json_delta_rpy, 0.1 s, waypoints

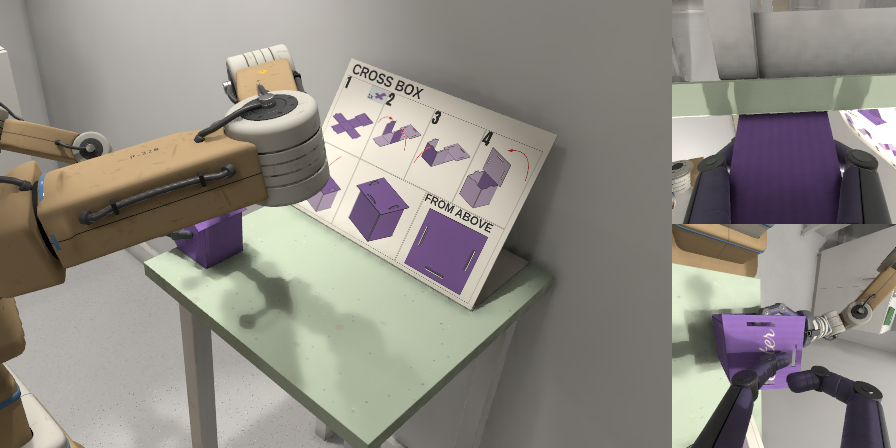R 443 -73 929, 0 62 -79, 0 79 62, 0, tips 0 0 147, 0 11 108. L 443 -57 836, 1 -100 0, 100 1 0, 44, tips 0 31 146, 0 -30 146. Base. Camera -85 -808 1454, 64 54 -55, 68 -73 7

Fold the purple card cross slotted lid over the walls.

{"right": {"position": {"x": 1.6, "y": 8.5, "z": -12.9}, "rotation": {"roll": -1.3, "pitch": -0.1, "yaw": -0.1}, "thumb": {"thumb_x": 0.0, "thumb_y": -0.1, "thumb_z": -0.1}, "index": {"index_x": 0.0, "index_y": 0.6, "index_z": -0.2}}, "left": {"position": {"x": 0.9, "y": -0.4, "z": -1.9}, "rotation": {"roll": -0.2, "pitch": 0.1, "yaw": -0.1}, "grip": 0.23, "thumb": {"thumb_x": 0.0, "thumb_y": -7.6, "thumb_z": -1.6}, "index": {"index_x": 0.0, "index_y": 10.6, "index_z": -1.8}}, "base": {"forward": 0.1, "left": 0.6, "turn_left": 0.0}}
